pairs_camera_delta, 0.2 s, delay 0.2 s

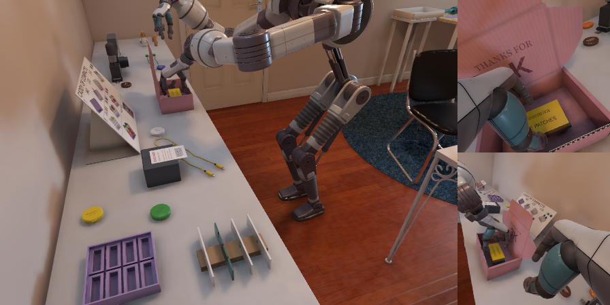R -328 -611 1574, 16 95 27, -50 31 -80, 22, tips 21 29 153, 22 87 155, 8 54 93. L -269 -301 1463, -3 72 69, 95 -19 24, 42, tips 21 -15 153, 21 -101 155, 9 -54 92. Base. Camera 1448, -2 -83 -56

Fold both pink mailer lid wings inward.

R: position x=+0 y=+0 z=+0 rotation rx=+0.0 ry=+0.0 rz=+0.0 grip=+1 thumb thumb_x=+0 thumb_y=+0 thumb_z=-1 index index_x=+0 index_y=+0 index_z=+0 middle middle_x=+0 middle_y=+0 middle_z=+1 | L: position x=+33 y=-61 z=-38 rotation rx=+0.0 ry=+0.1 rz=-0.1 grip=-1 thumb thumb_x=+0 thumb_y=+0 thumb_z=+0 index index_x=+0 index_y=+0 index_z=+0 middle middle_x=+0 middle_y=+0 middle_z=+0 | base forward=+0 left=+0 turn_left=+0.0
